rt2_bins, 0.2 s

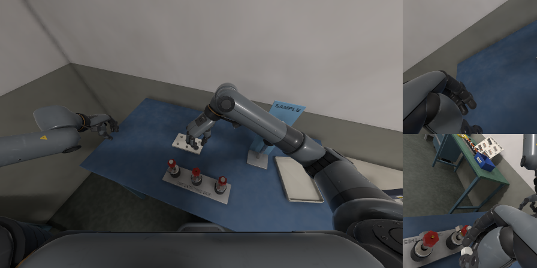R 427 9 244, -1 -1 -100, -37 93 -1, 10, tips 17 33 123, 25 60 124, 6 59 124, -14 43 56. L 499 401 223, 0 0 -100, -100 1 0, 27, tips 17 -25 124, 25 -68 124, 6 -69 124, -13 -40 67. Base. Head 0 52. Camera 126 0 696, 62 0 -79, 0 -100 0

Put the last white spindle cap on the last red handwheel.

0 96 135 105 129 128 125 255 128 128 128 128 128 128 128 128 128 128 128 128 128 128 128 128 128 128 184 128 128 128 128 128 128 128 128 128 128 128 128 128 128 128 128 128
